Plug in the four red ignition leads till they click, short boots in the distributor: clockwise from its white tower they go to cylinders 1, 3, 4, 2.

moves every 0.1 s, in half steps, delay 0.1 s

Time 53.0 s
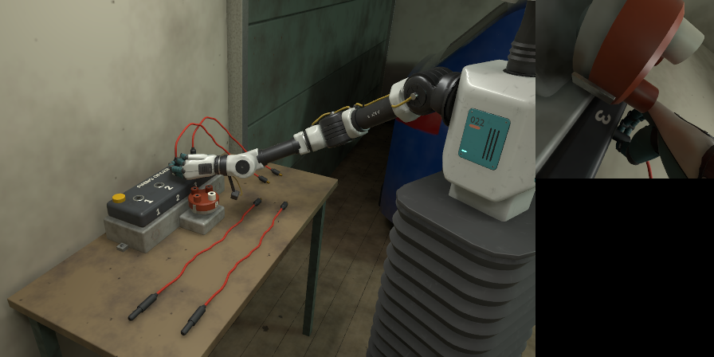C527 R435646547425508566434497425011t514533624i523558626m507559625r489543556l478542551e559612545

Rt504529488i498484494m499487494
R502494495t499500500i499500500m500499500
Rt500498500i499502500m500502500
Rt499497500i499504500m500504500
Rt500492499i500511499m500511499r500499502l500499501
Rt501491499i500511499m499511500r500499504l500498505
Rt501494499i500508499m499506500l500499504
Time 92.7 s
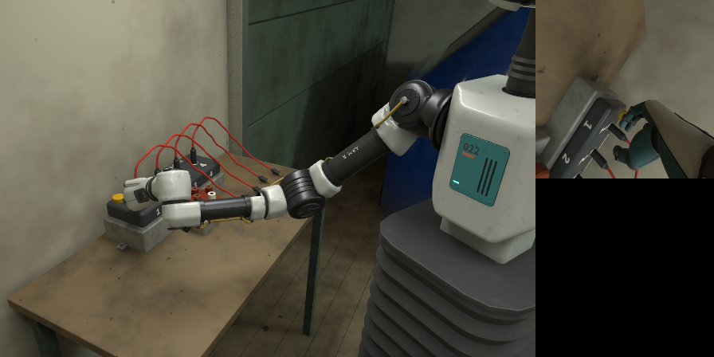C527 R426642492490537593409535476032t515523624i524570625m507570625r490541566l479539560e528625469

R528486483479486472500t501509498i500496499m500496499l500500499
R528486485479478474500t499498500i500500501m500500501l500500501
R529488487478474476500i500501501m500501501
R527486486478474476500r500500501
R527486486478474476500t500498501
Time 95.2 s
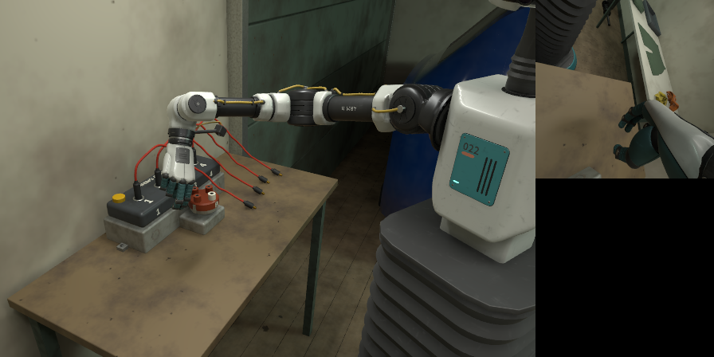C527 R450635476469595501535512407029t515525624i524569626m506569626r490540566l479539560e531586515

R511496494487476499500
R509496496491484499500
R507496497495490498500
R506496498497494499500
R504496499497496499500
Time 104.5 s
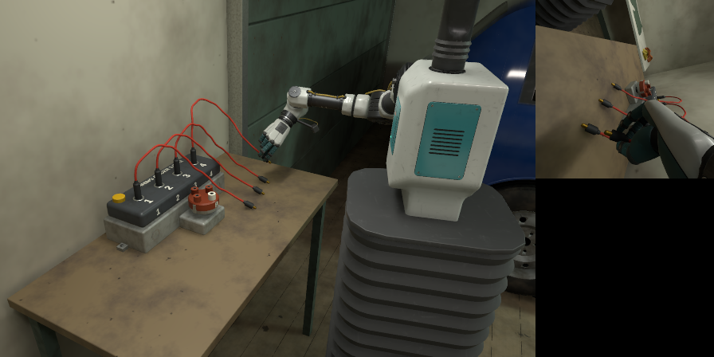C527 R502658594445583510476496403008t512533624i523558626m501554624r490542556l478542551e601603576

R440440416499506537500
R439446412501506536500
R438454410500504534500
R435460407500504534500
R432470406501504536500
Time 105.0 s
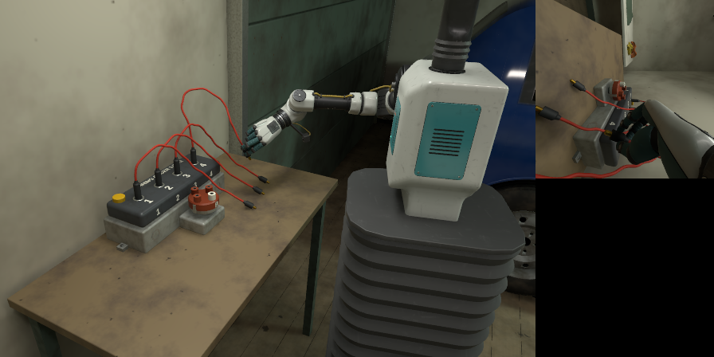C527 R487644572423563513475488404008t512532624i523558626m501553624r490542556l478542551e606602576

R431476402501504536500
R431488402501504536500
R430494400501506536500
R430504400501506536500
R431508404500504534500
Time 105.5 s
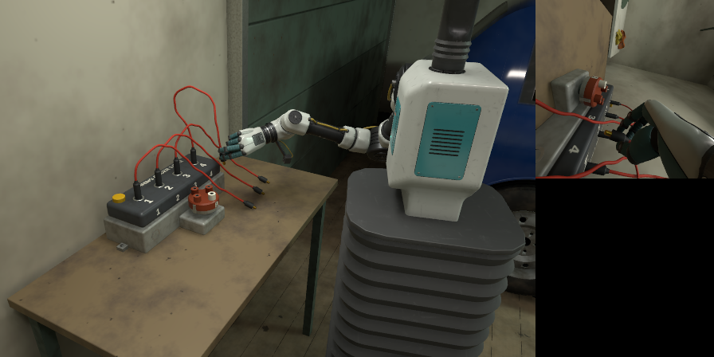C527 R470638549408537516476481405008t512532624i523558626m501554624r490542556l478542551e597631554

R438516415501504530500
R449520427500504523500
R462522446500502517500
R475520462500500511500
R484518476
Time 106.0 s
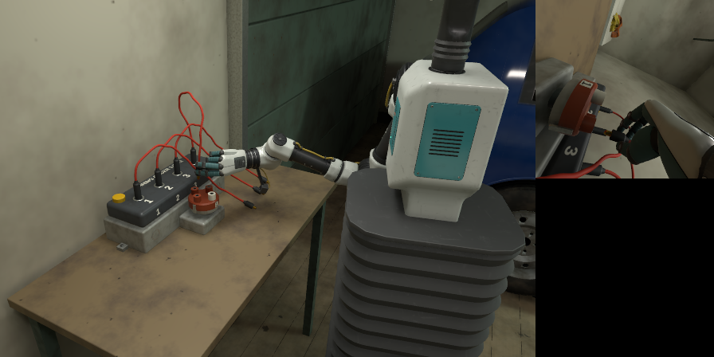C527 R455642530403514520477475406008t512533624i523558626m501554625r490542556l478542551e585644527

R492514484501500502500
hold
hold
hold
hold
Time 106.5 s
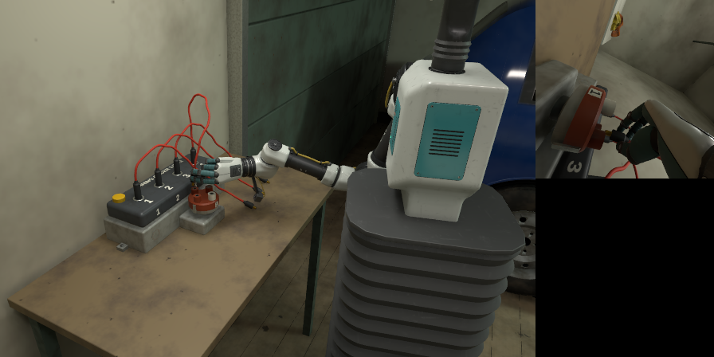C527 R453645527403512520478475406008t512533624i523558626m501554625r490542556l478542551e583645523

hold
R499498498
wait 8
R501498497501500497500
R501498497503500497500
R501498497504500494500
R499498496504500494500
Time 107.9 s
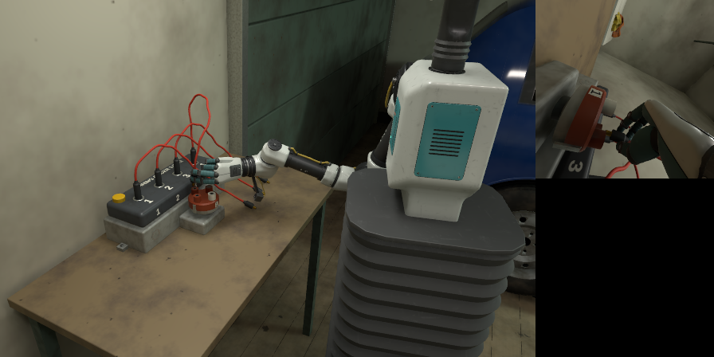C527 R453645527403513520478476406008t512533624i523558626m501554625r490542556l478542551e582645523

R499498496507500491500
R499498496510500488500
R500498496510500488500
R499500496508500488500
R501506497
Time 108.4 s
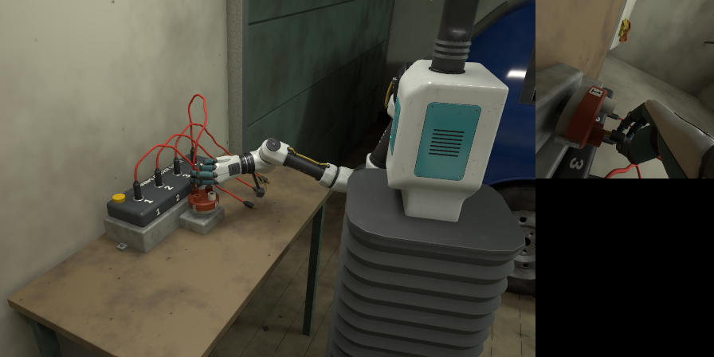C527 R453646526404519521476484404008t512533624i523558626m501554625r490542556l478542551e581645520

R501510497
R502516499
R501512502
R503510501
hold
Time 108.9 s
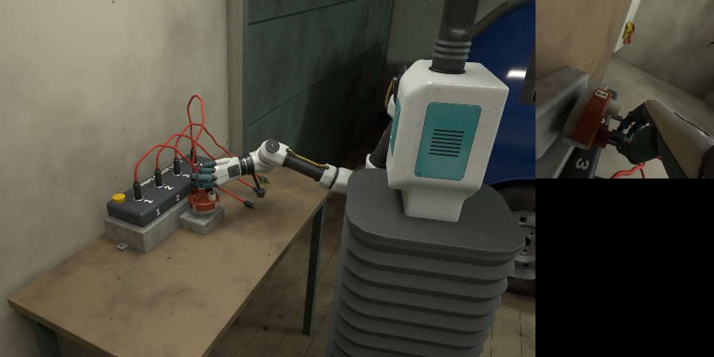C527 R453648526405521521476486404008t512533624i523558626m501554625r490542556l478542551e580645520

hold
hold
hold
hold
R500512500t507534486i497480492
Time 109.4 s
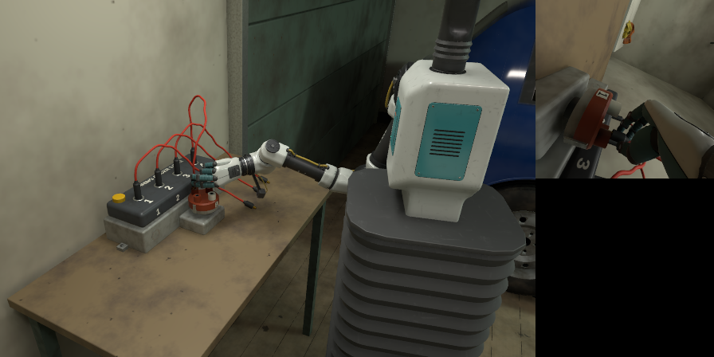C527 R453649526405521521476486404008t512533624i522558626m501554625r490542556l478542551e580645520

R501518502
R501522504
R501522502
R501526502
R501530502
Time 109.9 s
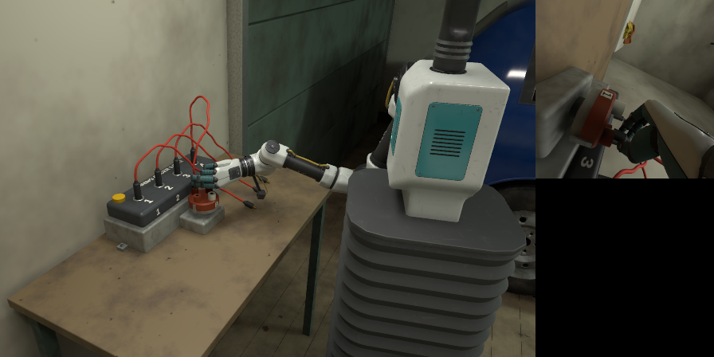C527 R453650527404520521476486404008t511534624i518560627m500554625r490542556l478542551e581645521

R501530502
hold
Rt508532485i502476490
hold
hold
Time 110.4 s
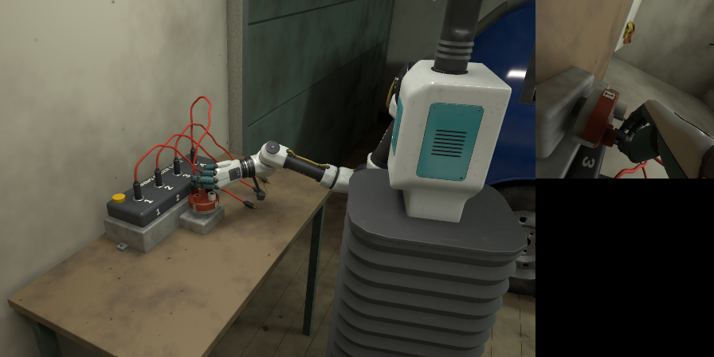C527 R453650527404519521476486404008t510535624i518561627m500555625r490542556l478542551e581645521

hold
R501528497
R502528495
R502528493
hold
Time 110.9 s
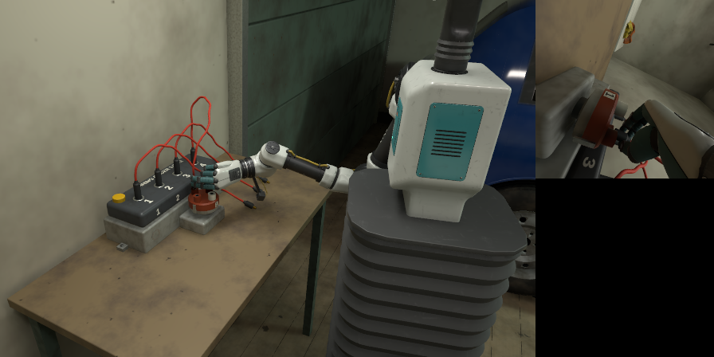C527 R453651527404519521476486404008t510536624i517561627m500556626r490542556l478542551e581645521

hold
hold
hold
R503526497
R502528495
R502530495
